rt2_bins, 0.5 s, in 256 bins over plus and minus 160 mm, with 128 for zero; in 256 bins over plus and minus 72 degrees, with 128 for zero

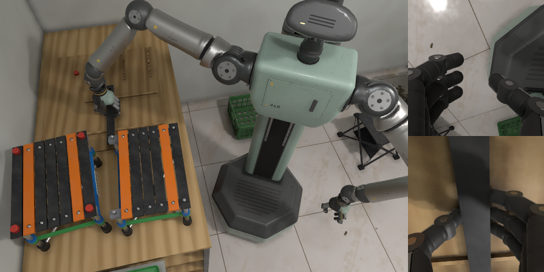R 138 -767 868, -2 3 -100, -47 88 3, 28, tips 0 -24 144, 23 22 146, 0 22 146, -23 22 146. L 154 354 534, 0 0 -100, 0 -100 0, 30, tips 0 25 145, 23 -23 146, 0 -23 146, -23 -23 146. Base. Camera 848 -80 2050, -51 -17 -84, -31 95 0

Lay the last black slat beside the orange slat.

0 128 128 150 128 128 128 228 128 129 127 128 127 127 128 127 127 128 127 128 128 128 128 128 128 128 194 128 128 128 128 128 128 128 128 128 128 128 128 128 128 128
